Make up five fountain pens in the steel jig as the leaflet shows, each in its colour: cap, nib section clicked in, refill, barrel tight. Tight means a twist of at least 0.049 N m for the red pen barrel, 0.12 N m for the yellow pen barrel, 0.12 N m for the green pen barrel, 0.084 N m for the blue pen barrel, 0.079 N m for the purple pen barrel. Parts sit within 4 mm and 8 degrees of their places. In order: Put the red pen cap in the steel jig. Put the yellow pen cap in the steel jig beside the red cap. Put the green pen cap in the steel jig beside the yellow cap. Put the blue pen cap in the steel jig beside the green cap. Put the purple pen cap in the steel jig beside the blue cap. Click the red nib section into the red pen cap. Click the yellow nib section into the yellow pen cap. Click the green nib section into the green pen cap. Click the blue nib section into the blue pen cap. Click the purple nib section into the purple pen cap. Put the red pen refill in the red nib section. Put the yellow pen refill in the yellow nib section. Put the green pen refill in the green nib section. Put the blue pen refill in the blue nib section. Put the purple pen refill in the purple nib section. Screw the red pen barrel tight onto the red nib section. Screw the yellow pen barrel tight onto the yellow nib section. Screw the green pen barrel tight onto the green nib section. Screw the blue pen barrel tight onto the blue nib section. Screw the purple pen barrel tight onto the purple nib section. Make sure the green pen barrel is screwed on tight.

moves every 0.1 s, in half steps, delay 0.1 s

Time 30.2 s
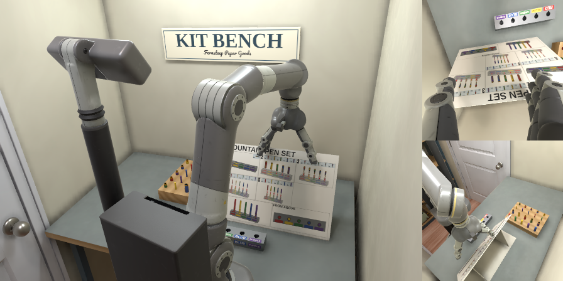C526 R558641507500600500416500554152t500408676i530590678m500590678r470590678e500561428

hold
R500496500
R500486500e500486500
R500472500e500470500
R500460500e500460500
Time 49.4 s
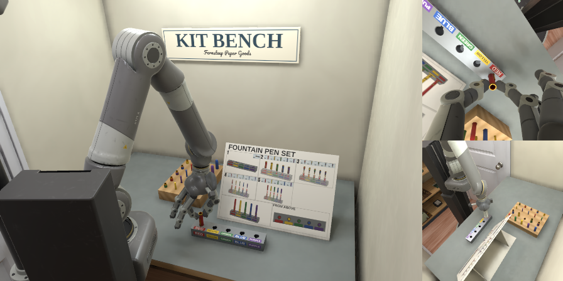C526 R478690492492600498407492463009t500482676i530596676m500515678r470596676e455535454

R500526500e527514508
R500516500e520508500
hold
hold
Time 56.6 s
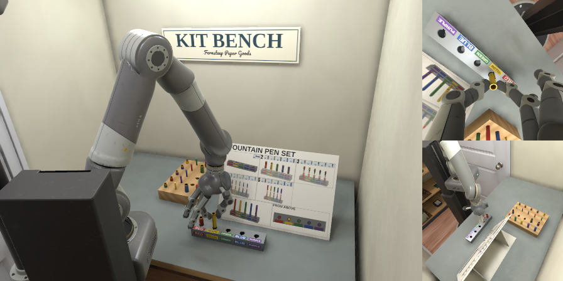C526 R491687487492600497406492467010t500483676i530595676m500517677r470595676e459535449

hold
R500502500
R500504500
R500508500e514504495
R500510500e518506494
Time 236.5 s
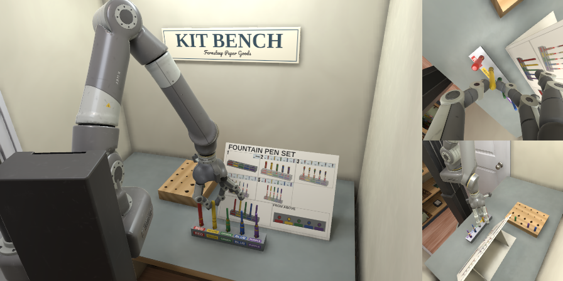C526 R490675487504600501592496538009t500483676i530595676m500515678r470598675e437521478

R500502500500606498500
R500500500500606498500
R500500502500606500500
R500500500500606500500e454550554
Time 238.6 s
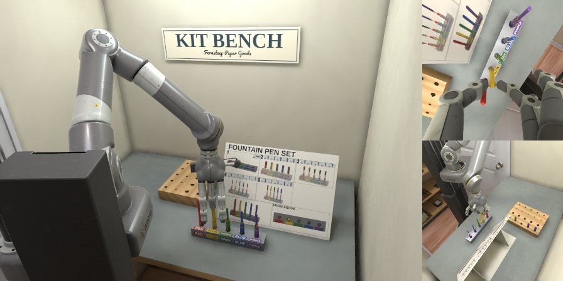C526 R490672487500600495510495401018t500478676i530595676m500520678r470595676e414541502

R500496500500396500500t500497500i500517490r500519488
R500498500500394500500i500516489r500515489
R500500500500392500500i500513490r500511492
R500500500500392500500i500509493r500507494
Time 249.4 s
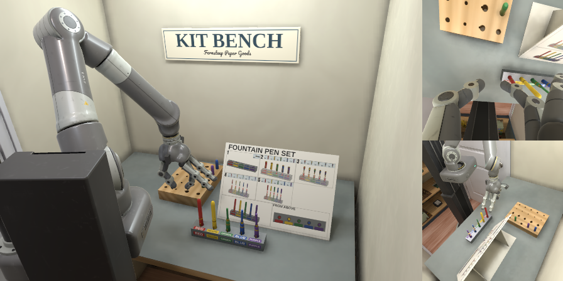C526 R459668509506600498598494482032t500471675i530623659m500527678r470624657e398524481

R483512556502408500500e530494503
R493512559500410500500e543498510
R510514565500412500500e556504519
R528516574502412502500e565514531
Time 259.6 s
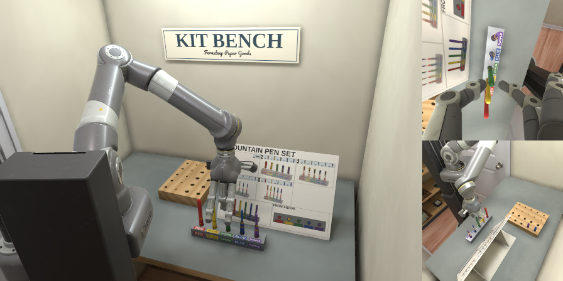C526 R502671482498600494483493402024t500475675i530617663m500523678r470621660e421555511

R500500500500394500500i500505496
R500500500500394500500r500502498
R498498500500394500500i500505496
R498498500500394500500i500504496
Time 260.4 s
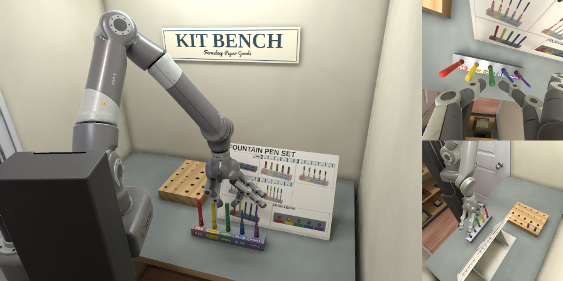C526 R502671482506600498599494492026t500474676i530621660m500523678r470624657e432529490

R498500500500396500500
R500500500500394500500
R500500498500394500500
R500498498502394500500
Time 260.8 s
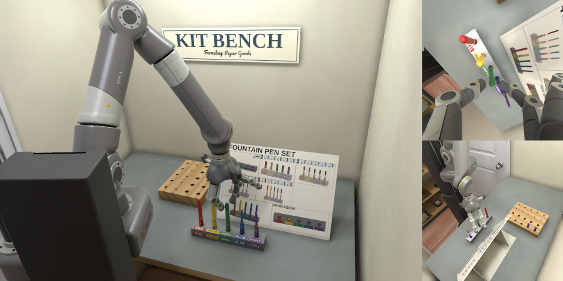C526 R502671482506600503580493559026t500474676i530622660m500523678r470624657e442521477

R500498500500394502500e538488457
R502500500500394502500
R500506500500394500500
R502508500500398500500
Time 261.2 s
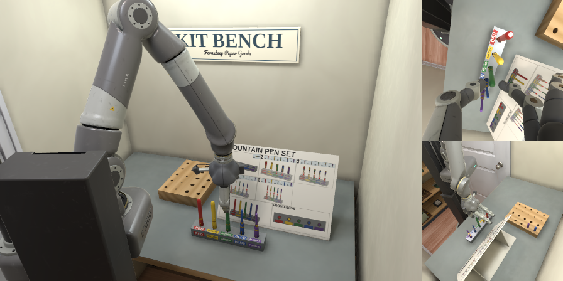C526 R502671482501600507500493600026t500474676i530622660m500523678r470624657e451518467

R500508500500416500500e529504485
R500510500500438502500e521504492
R500506500500466502500e514504497
hold
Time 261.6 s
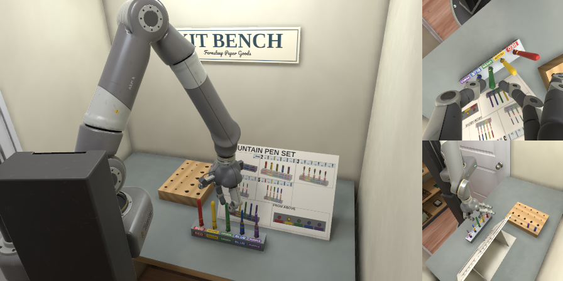C526 R502673482497600506445493583026t500474676i530622660m500523678r470624657e458518463

hold
hold
R500502500t500506500i500503497m500495500
R500504500
Rt500506500m500495500
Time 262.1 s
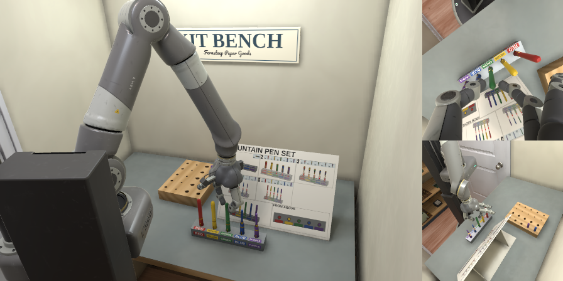C526 R502673482497600506444493583024t500475676i530622660m500522678r470624657e458518462

Rt500506500m500495500
Rt500506500m500495500
R500500500500504500500t500506500m500495500
R500502500500524500500t500503498i500503497m500495498r500499501
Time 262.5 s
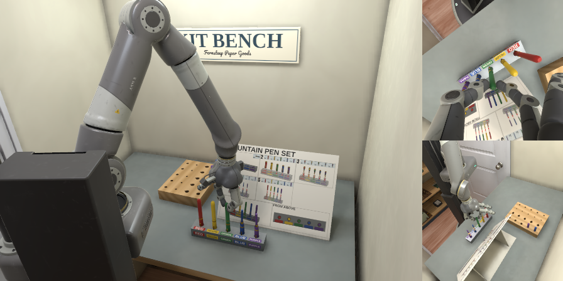C526 R502674482497600506444493583012t500482676i530621660m500517678r470624657e459519463

R500502500500550500500t500506497i500499500m500489495r500493506
R498502500500578498500t500509496i500496504m500484493
R498502500500598498500t500509496i500494505m500486494r500492506
R498502500500606500500t500510496i500494504m500485494r500492506e467506537
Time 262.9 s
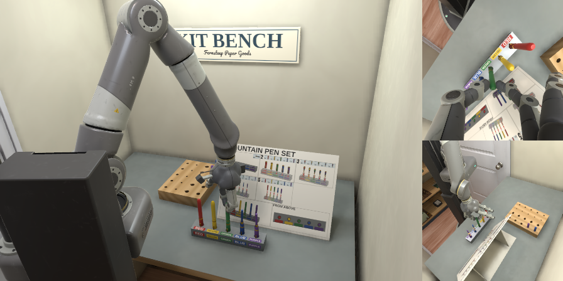C526 R502674482499600507478493597009t500483676i530617664m500515678r470619661e456519465

R500500500500608500500i500494504r500492506
R500500500500606500500i500495504r500492505
R498502500500606500500i500493504r500492505
R498500500500606500500r500492505e451524558
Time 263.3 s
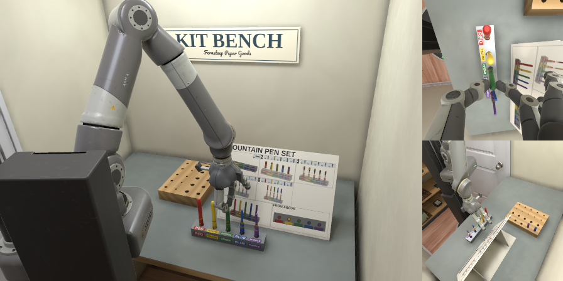C526 R502674482505600505556493582009t500483676i530610669m500515678r470610668e448520473

R500500500500606500500r500492505
R500502502500606500500i500495503r500492504
R500502500498606500500i500494503r500495502
R500500500498606500500r500497501
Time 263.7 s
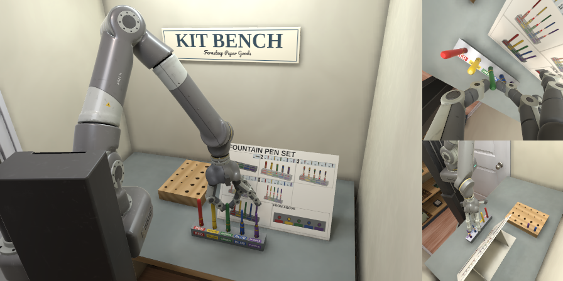C526 R502674482507600501599493514009t500483676i530603673m500515678r470600674e438527486

R500500502500606498500r500497501
R500502502500606498500i500497501e457562558
R502502500500606500500
R502500500500608500500i500497501
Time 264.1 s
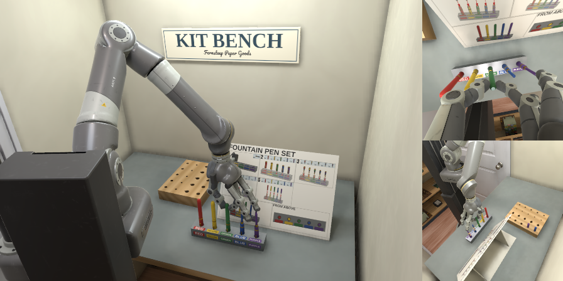C526 R502674482506600496584493445009t500483676i530598675m500515678r470596676e427538499

R502500500500606500500
R500502498500606500500
R500502498500606500500
R500500500500606500500e493558531
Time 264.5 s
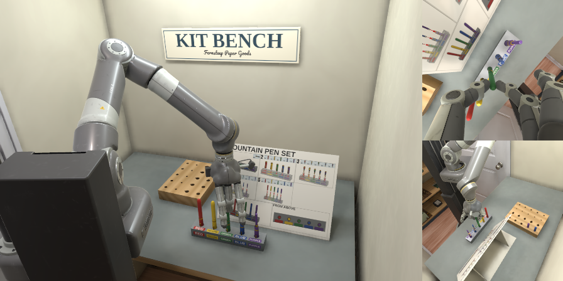C526 R502674482500600493506493400009t500483676i530595676m500515678r470595676e422552509

R500500500500606500500
R500502500500606500500
R500502500502604500500
R500500498502586500500
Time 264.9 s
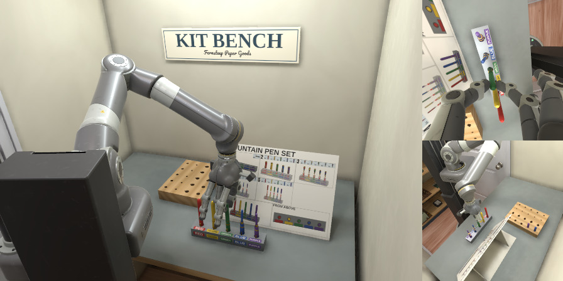C526 R502674482495600495431493428009t500483676i530594676m500515678r470595676e421564515

R500500498500562500500
R500500500500534502500
R500500500
R500500498500500500500
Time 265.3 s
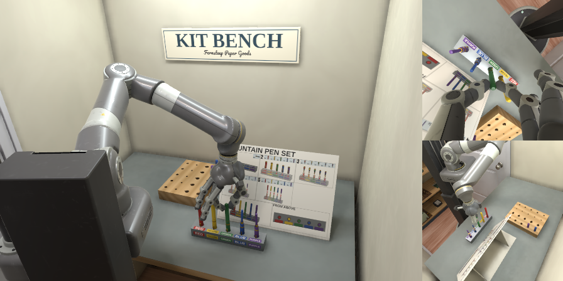C526 R502674482493600499405493470009t500483676i530594676m500515678r470595676e421570517

hold
hold
Rt500509497
Rt500504499m500493498
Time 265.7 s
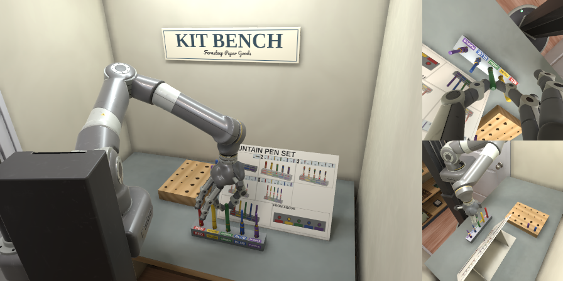C526 R502674482493600499405493470009t500483676i530594676m500515678r470595676e421570517

R500498500t500499500m500501500
Rt500498500m500502500
R500496500500496500500t500497500m500503500
R500492500500474500500t500496500m500503500
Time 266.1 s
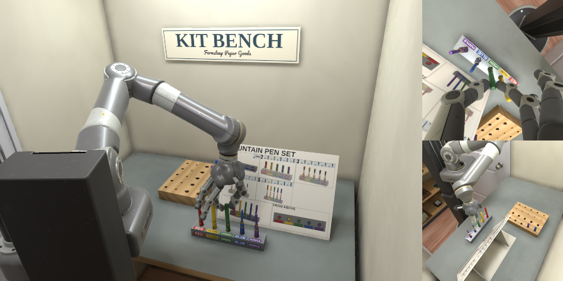C526 R502674482493600499405493470012t500481676i530594676m500517678r470595676e421570517

R500486500500450500500t500494500i500510495m500505500r500510495
R500488502500424500500i500519489r500519489e497460484
R500492500500402500500i500520488m500503500r500520488e496454480
R500496500500394500500i500518488r500517488
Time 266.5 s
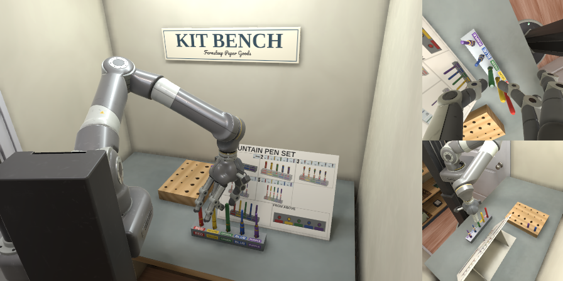C526 R502672482494600496422493437022t500476676i530604672m500522678r470604671e421564515

R500498500500394500500i500512491r500511492
R500498500500394500500i500508494r500508494
R498498500500394500500
R498500500500394500500i500502498
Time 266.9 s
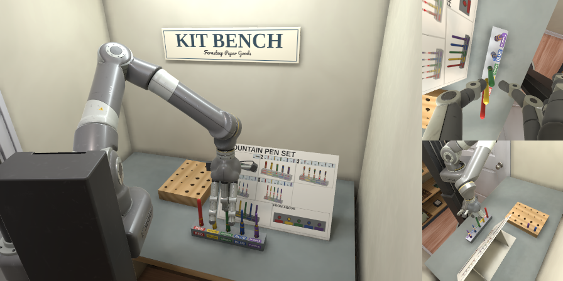C526 R502671482498600494483493402025t500475676i530621660m500523678r470622660e422551509

R500500500500394498500
R500498500500394498500
R498498498500394500500i500501499
R500500500500394500500e534446449
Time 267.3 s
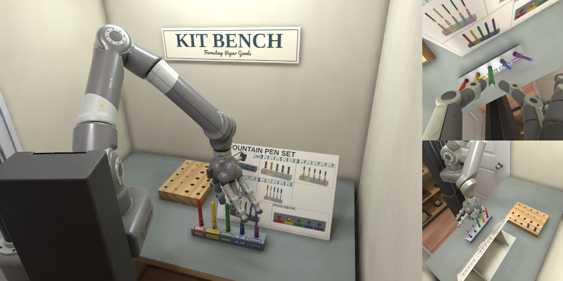C526 R502671482504600494561493421025t500475676i530624658m500523678r470624657e426538499

R500500500500394500500
R500500500500394500500
R500498498500394500500
R500498498500394500500
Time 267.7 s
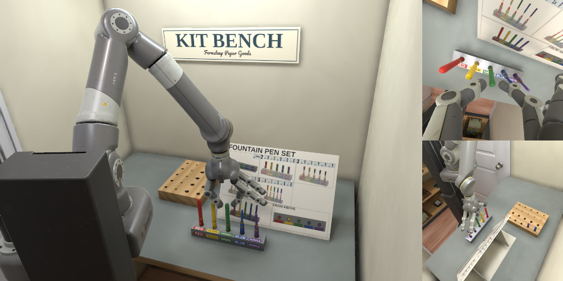C526 R502672482507600499600493502025t500475676i530624657m500523678r470624657e435526486

R500500500500394500500
R500500500500394500500e542478450
R500498500500394500500
R500498498500394500500
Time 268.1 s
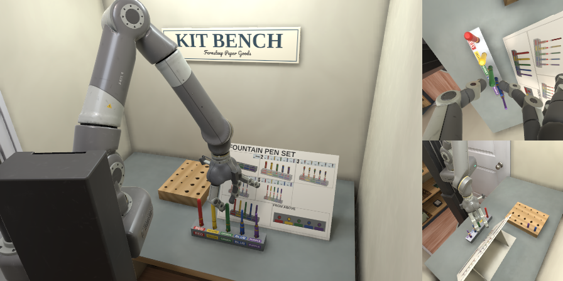C526 R502671482506600504566493575025t500475676i530624657m500523678r470624657e445519473

R502500498500394502500
R502504500500394502500
R500508500500398500500
R500510500500416500500
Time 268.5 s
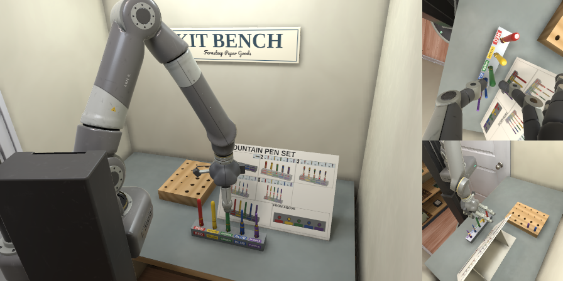C526 R502672482500600507490493599025t500475676i530624657m500523678r470624657e454517464

R500510500500438500500e522506494
R500506500500466502500e510504499
hold
hold
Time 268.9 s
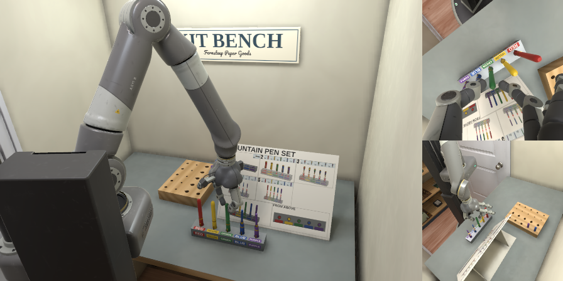C526 R502674482497600506445493583025t500475676i530624657m500523678r470624657e459518462

hold
R500502500t500505500m500495500
R500504500t500506500
Rt500506500m500495500
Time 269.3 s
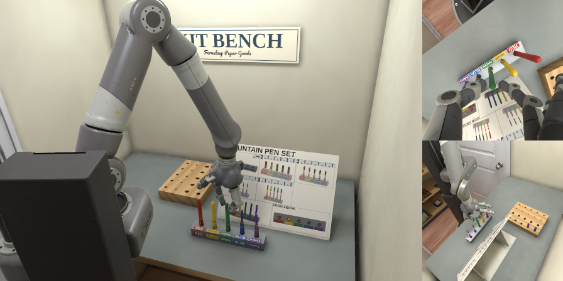C526 R502674482496600506444493583023t500476676i530624657m500522678r470624657e459519462

Rt500506500m500494500
Rt500506500m500495500
R500500500500504500500t500503500m500498500
R500502500500524500500t500504498i500499501m500494497
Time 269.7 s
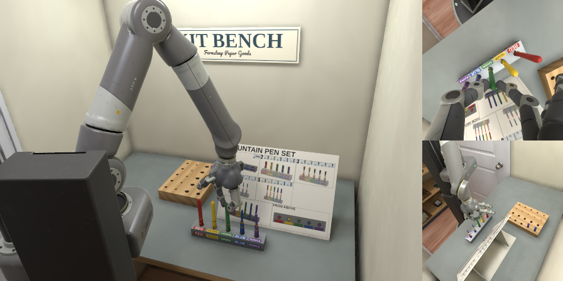C526 R502674482496600506444493583011t500482676i530624657m500517679r470624657e459519462

R500502500500550498500t500507497i500494505m500488495r500496503
R498502500500578500500t500509495i500493506m500484493r500492507
R498502500500598500500t500509496i500492506r500493506
R500502500500606500500t500509496i500492506m500484494r500492506e465506539
